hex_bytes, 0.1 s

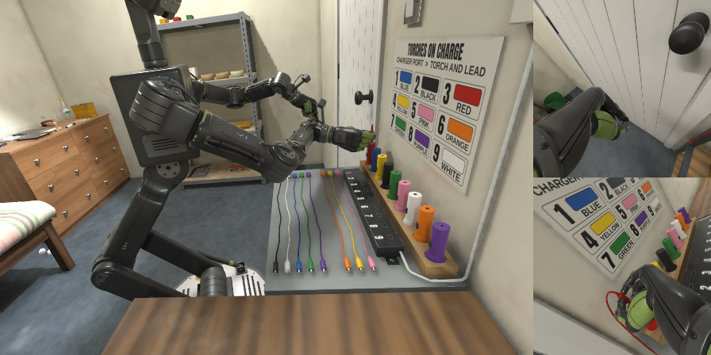R 332 308 868, 95 19 23, 24 -3 -97, 1, tips 17 35 106, 19 57 108, 6 45 63, -10 42 56, -22 41 51. L 175 310 1121, 30 93 -24, -63 0 -78, 0, tips 14 -38 125, 18 -49 125, 7 -43 72, -10 -40 64, -21 -40 58. Base. Camera 1241, -5 44 90, 99 11 0

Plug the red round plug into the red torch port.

800800800800800800FFF800800800800800800800800800800800800800800800800800800800800800FFF800800800800800800800800800800800800800800800800800800
